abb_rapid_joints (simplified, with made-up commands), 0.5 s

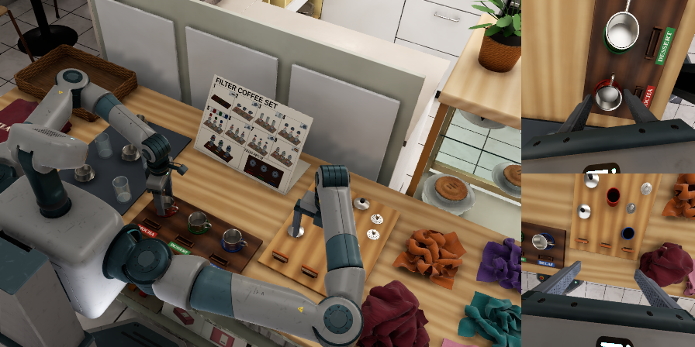R joints 106 86 -88 116 -81 105 -148, 428 -522 236, 0 0 -100, 0 -100 0, 128. L joints 91 21 -104 122 83 -77 28, 453 33 53, 0 0 -100, -96 -29 0, 74. Torso joints 652. Base. Camera -382 -718 1381, 61 29 -73, 46 -89 3
T_ROB_R: MoveAbsJ [105.7,85.6,-88.3,116.2,-81.0,104.9,-148.1], v10, fine, tool0;
T_ROB_R: g_MoveTo 128.0;
T_ROB_L: MoveAbsJ [91.3,21.1,-104.3,121.8,83.3,-77.4,28.0], v10, fine, tool0;
T_ROB_L: g_MoveTo 74.4;
Set_torso [651.7];
Set_base [0.0,0.0,0.0];

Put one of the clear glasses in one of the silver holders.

T_ROB_R: MoveAbsJ [105.9,85.5,-88.2,116.2,-80.9,105.2,-147.9], v10, fine, tool0;
T_ROB_L: MoveAbsJ [99.4,29.8,-100.0,128.7,92.7,-80.4,25.9], v200, fine, tool0;
Set_torso [649.9];
Set_base [-0.1,-0.1,0.0];
